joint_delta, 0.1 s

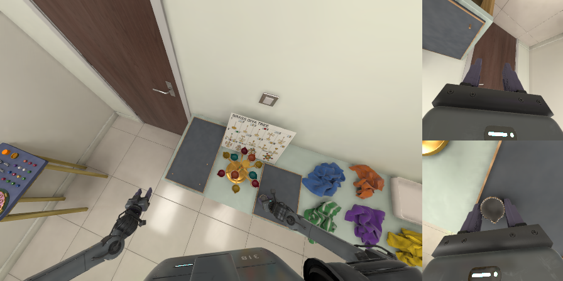R joints -24 47 -46 82 5 -21 -128, 157 -353 38, 31 5 -95, 14 -99 0, 50. L joints -17 68 -63 110 38 -28 58, 273 361 216, 67 0 -74, 0 100 0, 47. Torso joints 748. Base. Head -6 69. Camera 216 -6 1055, 36 -4 -93, -10 -99 0

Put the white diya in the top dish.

R500500500500500500500489 E501500
